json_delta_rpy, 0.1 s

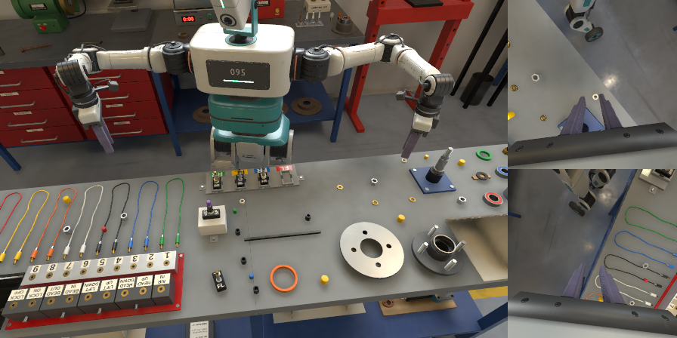R 358 -403 141, 0 0 -100, 88 48 0, 34. L 169 588 59, 0 -1 -100, -96 28 -1, 33. Base. Camera 1007 204 797, -67 -13 -73, -16 99 -3

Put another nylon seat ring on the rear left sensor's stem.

{"left": {"position": {"x": -0.7, "y": 1.8, "z": -4.1}, "rotation": {"roll": -0.2, "pitch": -0.1, "yaw": 0.2}}}
